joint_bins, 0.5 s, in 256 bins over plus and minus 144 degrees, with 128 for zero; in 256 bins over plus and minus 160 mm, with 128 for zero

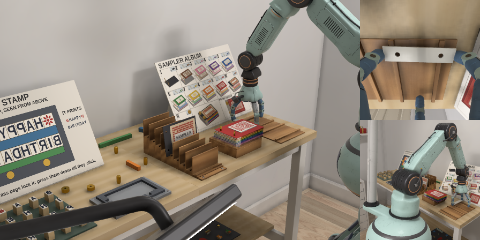R joints 10 39 102 -6 32 38, 474 -107 25, -2 -8 -100, 74 -67 4, 117, tips 0 -69 147, 56 34 147, -55 32 148. Torso joints 276. Base. Camera -405 1675 821, 52 -77 -38, -82 -57 1

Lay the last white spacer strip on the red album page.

124 120 130 128 135 131 181 128 128 128 129 127 128 128 128 128 128 128 128 128
